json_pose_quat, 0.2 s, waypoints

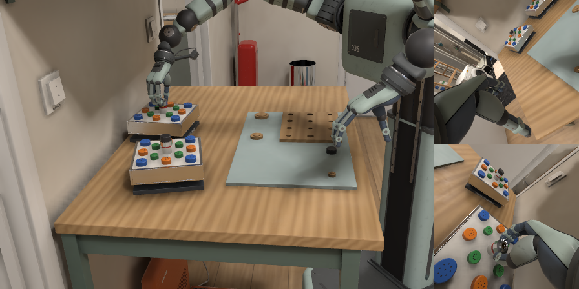R 617 -327 108, -1 0 -100, 79 62 0, 24, tips 12 20 104, 20 57 105, 6 57 105, -8 34 55. L 415 338 183, 1 0 -100, -90 44 0, 81, tips 13 10 103, 18 -89 104, 3 -89 105, -11 -90 102. Base. Camera 1006 1014 563, -35 -84 -40, -91 41 -5
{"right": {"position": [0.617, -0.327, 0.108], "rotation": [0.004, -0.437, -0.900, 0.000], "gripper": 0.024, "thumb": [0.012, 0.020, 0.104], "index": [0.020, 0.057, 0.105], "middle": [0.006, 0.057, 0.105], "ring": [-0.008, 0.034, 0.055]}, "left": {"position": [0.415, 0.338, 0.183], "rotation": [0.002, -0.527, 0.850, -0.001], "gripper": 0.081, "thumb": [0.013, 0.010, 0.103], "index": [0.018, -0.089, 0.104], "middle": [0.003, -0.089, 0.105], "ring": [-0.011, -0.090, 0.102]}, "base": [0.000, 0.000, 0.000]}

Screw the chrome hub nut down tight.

{"right": {"position": [0.615, -0.326, 0.110], "rotation": [0.001, -0.631, -0.775, 0.002], "gripper": 0.007, "thumb": [0.014, 0.036, 0.100], "index": [0.019, 0.051, 0.103], "middle": [0.005, 0.050, 0.102], "ring": [-0.008, 0.034, 0.052]}, "left": {"position": [0.414, 0.338, 0.183], "rotation": [0.002, -0.527, 0.850, -0.002]}}
